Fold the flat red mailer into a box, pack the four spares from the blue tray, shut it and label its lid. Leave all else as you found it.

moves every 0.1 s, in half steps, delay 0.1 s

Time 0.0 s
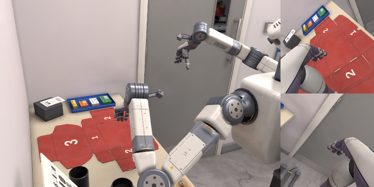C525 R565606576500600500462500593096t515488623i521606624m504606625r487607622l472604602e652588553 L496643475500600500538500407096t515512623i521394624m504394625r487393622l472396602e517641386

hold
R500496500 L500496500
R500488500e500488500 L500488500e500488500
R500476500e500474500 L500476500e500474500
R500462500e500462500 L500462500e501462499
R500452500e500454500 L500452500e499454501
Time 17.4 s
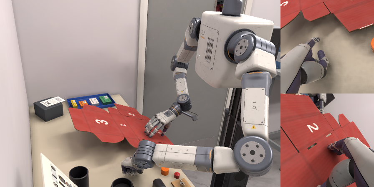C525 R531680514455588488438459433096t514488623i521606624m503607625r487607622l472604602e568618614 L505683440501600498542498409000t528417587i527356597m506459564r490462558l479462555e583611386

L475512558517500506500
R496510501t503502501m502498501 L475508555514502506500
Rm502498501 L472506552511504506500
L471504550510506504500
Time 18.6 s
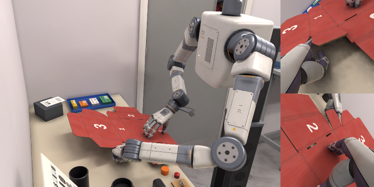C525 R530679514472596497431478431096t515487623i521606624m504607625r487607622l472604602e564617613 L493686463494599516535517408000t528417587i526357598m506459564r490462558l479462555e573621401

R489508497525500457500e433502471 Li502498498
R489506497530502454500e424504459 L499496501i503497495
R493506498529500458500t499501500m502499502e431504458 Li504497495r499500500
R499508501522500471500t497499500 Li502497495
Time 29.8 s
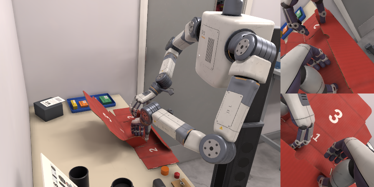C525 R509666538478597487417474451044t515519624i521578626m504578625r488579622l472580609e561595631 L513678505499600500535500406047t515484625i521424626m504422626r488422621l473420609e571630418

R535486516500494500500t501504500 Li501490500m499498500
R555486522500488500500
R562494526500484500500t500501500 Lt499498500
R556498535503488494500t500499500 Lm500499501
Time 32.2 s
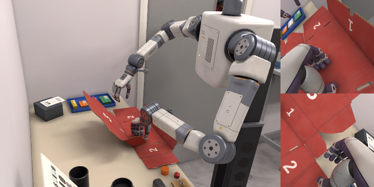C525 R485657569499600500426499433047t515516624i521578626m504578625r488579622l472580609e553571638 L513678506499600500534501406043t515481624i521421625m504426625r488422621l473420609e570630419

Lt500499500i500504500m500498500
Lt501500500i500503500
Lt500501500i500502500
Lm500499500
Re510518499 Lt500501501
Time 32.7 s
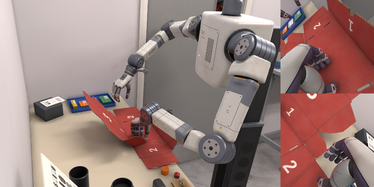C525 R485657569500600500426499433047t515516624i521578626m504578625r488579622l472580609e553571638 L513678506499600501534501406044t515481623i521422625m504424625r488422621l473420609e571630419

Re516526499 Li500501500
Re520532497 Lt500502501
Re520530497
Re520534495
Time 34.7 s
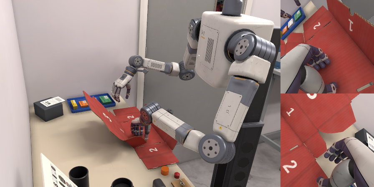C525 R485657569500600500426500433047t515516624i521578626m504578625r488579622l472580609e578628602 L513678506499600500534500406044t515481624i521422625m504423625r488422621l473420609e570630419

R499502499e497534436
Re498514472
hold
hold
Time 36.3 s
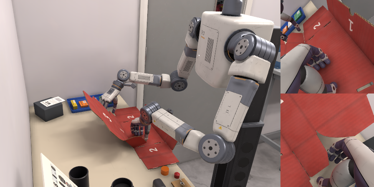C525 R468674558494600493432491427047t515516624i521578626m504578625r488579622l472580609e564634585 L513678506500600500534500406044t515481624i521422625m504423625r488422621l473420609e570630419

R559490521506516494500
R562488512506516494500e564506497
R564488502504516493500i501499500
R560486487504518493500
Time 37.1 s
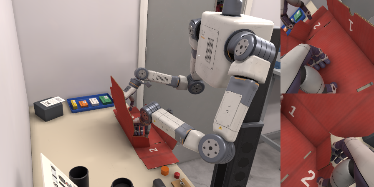C525 R491669557499600500416499446047t515516624i521578625m504578625r488579622l472580609e588636581 L513678506500600500534500406044t515481624i521422625m504423625r488422621l473420609e570630419

R518492438500522500500e518498493
R500492436500514500500e495504486
R487492440e475506491
R484494460e473504501
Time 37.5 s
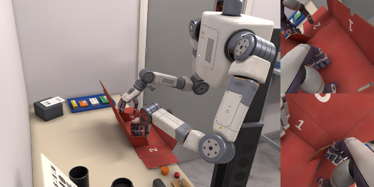C525 R494667545500600500410500457046t515516624i522577625m504578625r488579622l472580609e592636579 L513678506499600500534500406044t515481624i521422625m504423625r488422621l473420609e570630419

R492502489i500501499
R505508528499496499500
R518508558499494501500
R531488573493490510500i499502500
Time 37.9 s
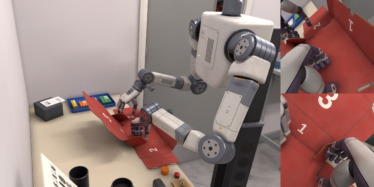C525 R494667545500600500410500456047t515516624i522577625m504578625r488579622l472580609e590636581 L513678506500600500534500406044t515481624i521422625m504423625r488422621l473420609e570630419

R544464569488488520500i499501501
R560456565487488524500i500500501
R573462563488490522500e612424564
R582474565488492520500e621412553
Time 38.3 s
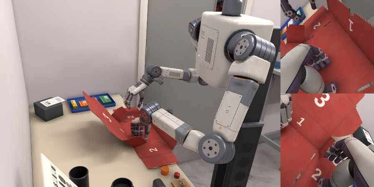C525 R505660559486599492415484449047t515516624i521578625m504578625r488579622l472580609e609624598 L513678506500600500534500406044t515481624i521422625m504423625r488422621l473420609e570630419

R583486562488494520500e615408536
R560516545490496515500e580430522
R529544524493498510500e538462510
R496558504e497500503
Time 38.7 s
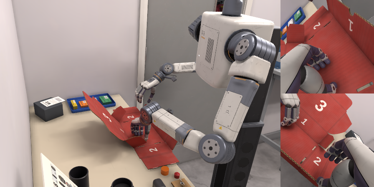C525 R517661568476596485419471448047t515516624i521578626m504578625r488579622l472580609e625610604 L513678506499600500534500406044t515481624i521422625m504423625r488422621l473420609e570630419

R473552493
R452530482503500497500
R442512475506500492500
R438500465509500489500
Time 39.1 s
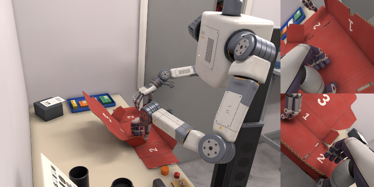C525 R511668566476596485419472448048t515515624i521578626m504578625r488579622l472580609e621614603 L513678506499600500534500406044t515481624i521422625m504423625r488422621l473420609e570630419

R443500455507502487500
R454500444507502487500t501502501
R473500437509500486500
R495498435507500490500t501503500e478534446
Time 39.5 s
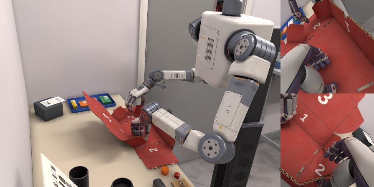C525 R502668558485598490417482447049t514514625i521578626m504578625r488579622l472580609e609625596 L513678506499600500534500406044t515481624i521422625m504423625r488422621l473420609e570630419

R515498435503500494500t501503500e505522448
R533498443500500497500t501503500e528508454
R539498454
R527500474t502502500
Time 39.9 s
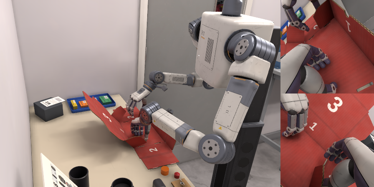C525 R507667545488599493417486447046t514517625i521578626m504578625r488579622l472580609e610629585 L513678506500600500534500406044t515481624i521422625m504423625r488422621l473420609e570630419

R507500493
R480504522500500500500
R462506550497498503500t501500500
R473504576493496510500t501499500
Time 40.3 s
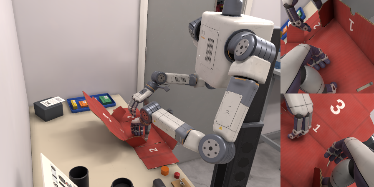C525 R507667546488599492417486446045t516518625i521578626m504578625r488579622l472580609e611629585 L513678506499600500534500406044t515481624i521422625m504423625r488422621l473420609e570630419

R500498592487494518500t500498500e528444590
R518488594486492522500
R520482589484488524500t499499500e534414601
R516476582481486524500e529432567
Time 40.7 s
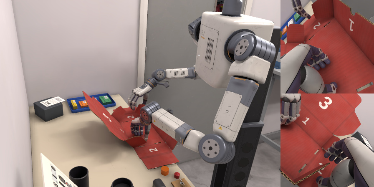C525 R507665565476595482423470444046t516516625i521578626m504578625r488579622l472580609e614616606 L513678506499600500534500406044t515481624i521422625m504423625r488422621l473420609e570630419

R513476585478484524500e531472509
R512472581478484524500e527508468
R509476555484486521500
hold
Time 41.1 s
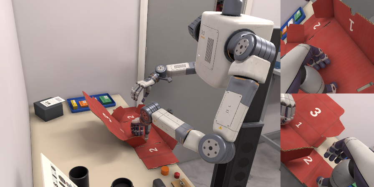C525 R510660579464587467435451442046t515516625i521578626m504578625r488579622l472580609e619613605 L513678506499600500534500406044t515481624i521422625m504423625r488422621l473420609e570630419

hold
R496502499
hold
hold
hold
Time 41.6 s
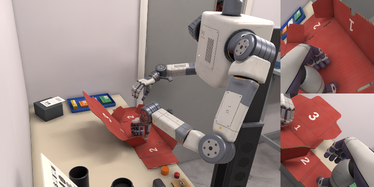C525 R510659580463587466436450441046t515516625i521578626m504578625r488579622l472580609e619614605 L513678506499600500534500406044t515481624i521422625m504423625r488422621l473420609e570630419

R497500497
hold
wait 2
R498532513494494506500
R500564523487486510500
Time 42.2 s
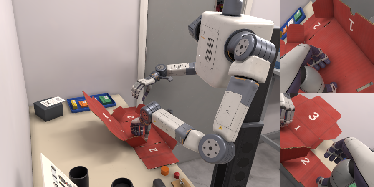C525 R510659579463587466436450441046t515516625i521578626m504578625r488579622l472580609e619614605 L513678506499600500534500406044t515481624i521422625m504423625r488422621l473420609e570630419

R498586530483482514500
R495584527484480515500
R491578522486482514500
R484568512487486513500
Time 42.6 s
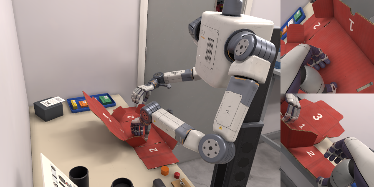C525 R510674584460578453449438440046t515516625i521578626m504578625r488579622l472580609e607624599 L513678506499600500534500406044t515481624i521422625m504423625r488422621l473420609e570630419

R473544498490492507500
R465520484
R462494478500498500500
R468478481503496497500
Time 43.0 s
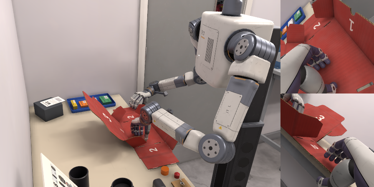C525 R505681584459573446455432442046t515516625i521578626m504578625r488579622l472580609e599627598 L513678506499600500534500406044t515481624i521422625m504423625r488422621l473420609e570630419

R478456486506490497500e497486528
R485440490509484494500
R492430486510476493500
R492430477511470492500
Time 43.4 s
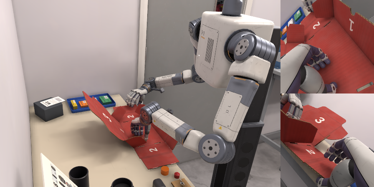C525 R501674581463576446458435437048t516515625i521578626m504578625r488579622l472580609e598625602 L513678506499600500534500406044t515481624i521422625m504423625r488422621l473420609e570630419

R495434469514468492500
R498438460517468492500t498502499
R502442453517470492500
R508448448516472493500t498503499
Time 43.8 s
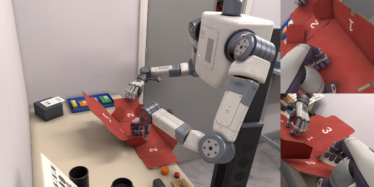C525 R502660574480583449470445422048t516515624i521578626m504578625r488579622l472580609e593618614 L513678506499600500535500406044t515481624i521422625m504423625r488422621l473420609e570630419

R512454444517474495500e478470538
R518460441517476495500t499502500
R519466439516478496500
R519472442511482497500t500503501
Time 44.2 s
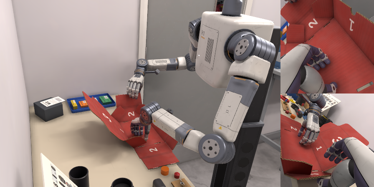C525 R505652565490589455481454413048t514515624i521578626m504578625r488579622l472580609e590613619 L513678506499600500535500406044t515481624i521422625m504423625r488422621l473420609e570630419

R513484459507488499500t501503501
R503496486501496499500
R488514522494508500500t502503500
R478528549486518503500
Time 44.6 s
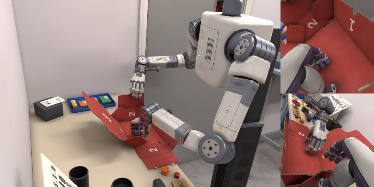C525 R508649558495591460488459409047t514516625i521578626m504578625r488579622l472580609e588612621 L513678506499600500535500406044t515481624i521422625m504423625r488422621l473420609e570630419

R474538565483524503500
R474540567483526503500
R488538562489530503500t501501499
R508530551496536501500
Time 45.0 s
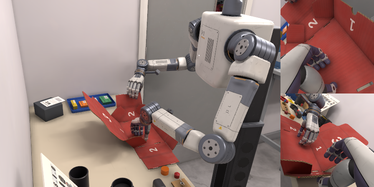C525 R504654568487587452477451416046t515517625i521578626m504578625r488579622l472580609e591615617 L513678506499600500535500406044t515481624i521422625m504423625r488422621l473420609e570630419

R535504525510540496500t501499500
R550474491523538489500t500498500
R535460444531524483500
R508466408533506482500 L506524492
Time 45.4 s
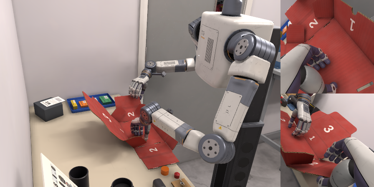C525 R510654573478590463453457423046t515516624i521578626m504578625r488579622l472580609e609610616 L513678506499600500535500406044t515481624i521422625m504423625r488422621l473420609e570630419

R488480387531494481500 L507502493
R483492385530492482500 L510478493
R486512394529494483500 L517466480504506493500
R490532404526496486500e411558460 L519462465513514490500t500502500m500499500
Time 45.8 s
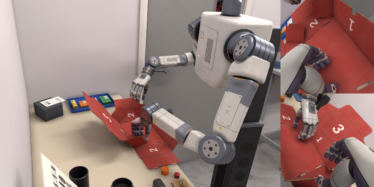C525 R509651555489598481452478415047t515516624i521578626m504578625r488579622l472580609e597608622 L514677505500600499535499406045t515482624i521422625m504423625r488422621l473420609e571630418

R491552411523496486500e426570438 L523478444519522485500
R490562421520496489500e440566430 L519490437521526482500
R491572442514496492500e463550441 L511496434524530479500
R496576465509498494500e487534455 L497496436527532476500
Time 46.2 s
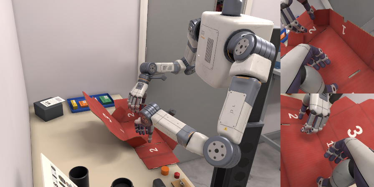C525 R508660539498600497453496412047t515516624i521578626m504578625r488579622l472580609e582620613 L519672497509599509523506403047t515484624i521423625m504422625r488422621l473420609e571625408

R500576486 L478492449527532476500
R501574496 L460488461526530478500
R501564501 L448486472524530479500
R499550501 L448486475523526481500
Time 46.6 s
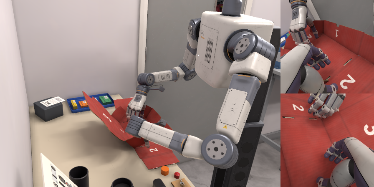C525 R508675534501600501454501411047t515516624i521578626m504578625r488579622l472580609e581625605 L515670486529593523503524403047t515484624i521423625m504422625r488422621l473420609e563621407

R499530501 L465490484516518488500
hold
hold
Rt500501501i499503501m500502501 L497504500499500499500
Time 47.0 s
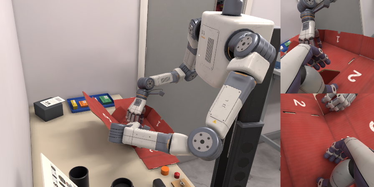C525 R507678534500600499454500411046t515515624i521576625m504577625r488579622l472580609e581625605 L510667483538588529495533406047t515484624i521423625m504422625r488422621l473420609e557619411

Ri499504501
Rt499501501m500503501
Le497496494
R501524504i499505501 L497500503e486482483
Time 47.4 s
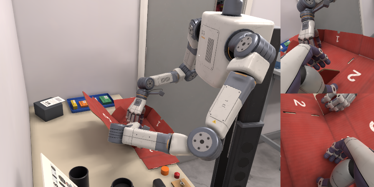C525 R507678534500600500454500411046t515516624i521576625m504577625r488579622l472580609e581625605 L510668483538588528495532406047t515484624i521423625m504422625r488422621l473420609e557619411

Ri499505500 Le476468473
Rt500501500 Le474462470
Ri499506500 Le472460471
Rm500503501 Le472460477
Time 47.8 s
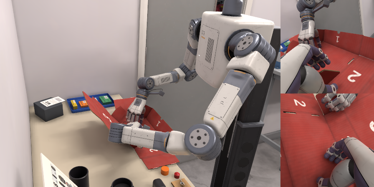C525 R507678534500600500454500411046t515516624i521577625m504577625r488579622l472580609e581626605 L510668484538588528495532405047t514484624i521423625m504422625r488422621l473420609e553615407

Ri500506501 Le472460480
hold
R501524504501500499500
Rm499503501
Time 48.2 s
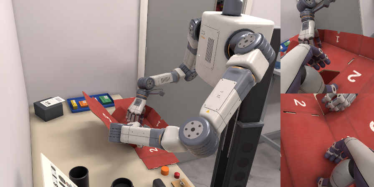C525 R507678534500600500454500411046t515516624i521577625m504578625r488579622l472580609e581625605 L510668483538588528495532405047t514484624i521423625m504422625r488422621l473420609e548608403

Ri500506501
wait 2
Lt502488500i500507501m500507501r500487500l503501501
Ri501507501m500503501 Lt501485501i502506501m499506502l502488497
Lt501485500i501513497m500507501r500487500l501488497
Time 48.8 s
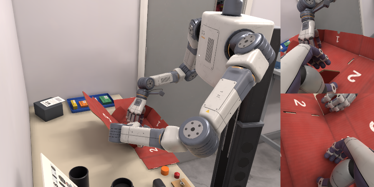C525 R508678534500600500454500411046t515516624i521577625m504578625r488579622l472580609e581625605 L510667484538588528495532406038t515478625i521426626m504426626r488414622l474419610e548608403

Rt499500501 Lt502484499i500513497m500508500r500491500l499489497
Lt502486499i499512497m500509499r500493500l499494499
Lt502491499i499510497m500509498r500494500l500496499
Ri500507500 Li499510496m501510498r500495500l500496499
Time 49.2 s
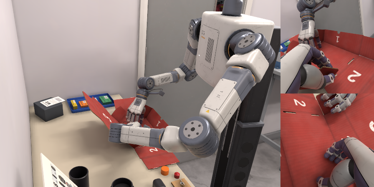C525 R507678534500600500454500411046t515516625i521577626m504578625r488579622l472580609e581625605 L510667484538588528495532406005t517459624i521442622m503437625r488401622l474404606e548608403

Rm500502501 Lt500497499i499511496m501509498r500495500l499495498
Rt499499500i500508500 Lt499496498i499511495m501509497r500496500l499495498
Lt499496498i500511495m500506498r500496500l499495497
Lt498494497i500511494r500497500l499496498
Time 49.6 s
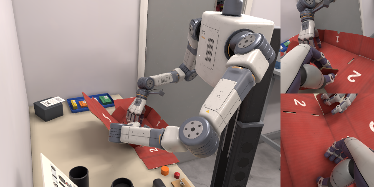C525 R507678534500600500454500411048t515516625i521579625m504578625r488579622l472580609e581625605 L510667484538588528495532406000t517462625i521447621m504448623r487396622l473398604e548608403

Ri501505500 Lt498491496m500502499r500498500
Lt498485495
Ri500503501
Rt498500500 L496502501
Ri500501500
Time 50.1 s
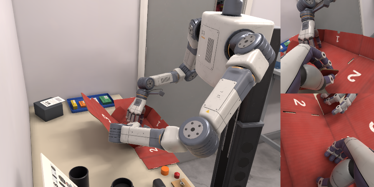C525 R507678534500600500454500411049t515516625i521581625m504578625r488579622l472580609e581626605 L510668483538588528495532405000t516462624i523449620m504449622r487393622l472396602e548608403

Ri500501500 L494502503
Lt497490497
Ri500500501 Lt497483494m500502499
Rt498500499i500499500 Lt497480493m500503499
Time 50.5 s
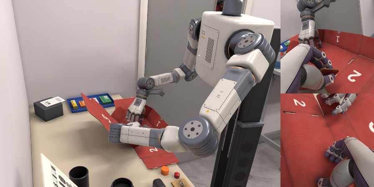C525 R507678533500600500454500411049t515515625i521581625m504578625r488579622l472580609e581626605 L510667483538588528495532405000t517462625i523449620m504449622r487393622l472396602e548608403

Lt497477492m500504499
Rt498501500i500499500 L497502503t496476490m500505498
Ri500498500 L498504507489498503500t495477490e492486491
Rm500504501 L503504514474496508500
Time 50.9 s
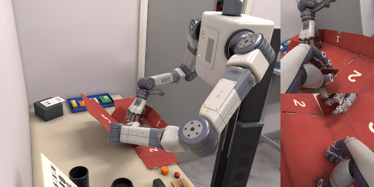C525 R507678533500600499454499411049t515514624i521580625m504577625r488579622l472580609e581626605 L510667484538588528495532405000t516460625i523447621m504449623r487393622l472396602e548607403

Rt499502500 L504504518463494511500
Ri500497500 L505504520460492511500
Rt499503500 L504504518460492511500
Ri500496500 L503504517463492511500
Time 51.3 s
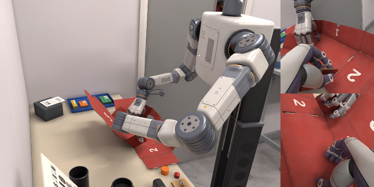C525 R507678533500600500454500411049t515515624i521580625m504578625r488579622l472580609e581626605 L511668486532594510497512401000t516460625i523447620m504449623r487393622l472396602e544602401

Ri500495501 L501506518463492511500
L503506520462490509500t493493497m501502499
Ri500495500 L501508521462490509500t492495497m501502498
Rt499504501i500495500m500503501 L500508520462488509500t491494496m501503497e458476540
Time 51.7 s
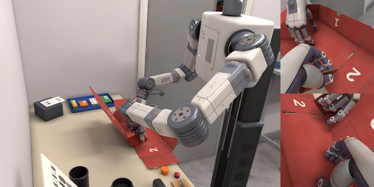C525 R507678533499600499454499411050t515514624i521579626m504579625r488579622l472580609e581626605 L512668488526596488503486401000t515461625i523448620m504449623r487393622l472396602e538597404

L501508518462488506500t492490496m501503497
Rt499505501i500494500 L500508517460488505500t495484494
Rm500502501 L501510518460488505500t499476492m500501500
Rt499505500 L501512516460488505500
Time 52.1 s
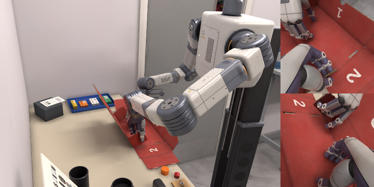C525 R507677533500600500454500411049t515515625i521579626m504579626r488579622l472580609e581626605 L512669491523592467513463408003t510466625i523449619m505450621r487393622l472396602e531594411

Rt499505499i500493499 L500522511467492504500m499501501
R501524507m500501501 L501532504479498498500t497476492m499504501
R503496506i500493499 L499530499m499506500
R501460504501498499500 L500528492m500507499r500498500
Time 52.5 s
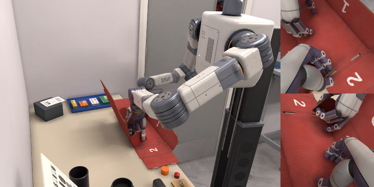C525 R507678533500600500454500411047t515516625i521575625m504580625r488579622l472580609e581626605 L512671494521587455523451416005t514467625i523446619m504449623r488395622l472396602e527594419

R497426503t500500499i500503500m500498500e491492517 Lm501506497r500493499
R494406503t501497500i500505500m500498499e484488518 Lm502505496r499490497
R498410524496502501500m500498499e499476534
R501422555490504504500e523454556
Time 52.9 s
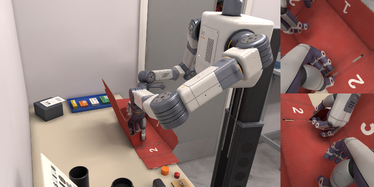C525 R508666534500600501454500411044t514518624i521575625m504579626r488579622l472580609e579624608 L512671494519587456524452416004t514466625i523446619m504450623r488398623l472396602e527594419

R501446593483508508500e558432574
R501466619479510512500e585418576 L500524489
R501480630477512514500e598418561
R501484636476514515500e598430535
